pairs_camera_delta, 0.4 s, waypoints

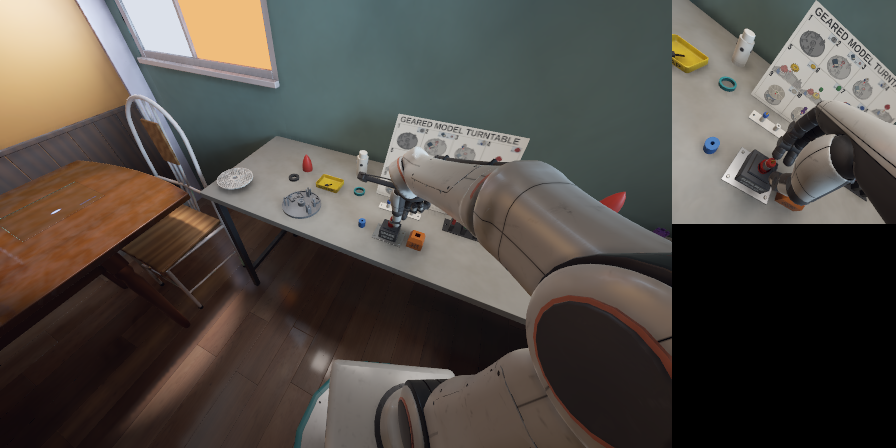R 197 -20 762, 0 69 73, 44 -65 62, 19, tips 21 46 177, 34 86 178, 9 87 178, -14 57 94, -30 55 85. Camera 635, 0 -68 -73

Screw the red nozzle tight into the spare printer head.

position x=-3 y=-12 z=+11 rotation rx=+0.1 ry=+0.0 rz=+0.0 grip=+1 thumb thumb_x=+0 thumb_y=+0 thumb_z=+0 index index_x=+0 index_y=+1 index_z=+0 middle middle_x=+0 middle_y=+0 middle_z=+0 ring ring_x=+0 ring_y=+0 ring_z=+0 little little_x=+0 little_y=+0 little_z=+0
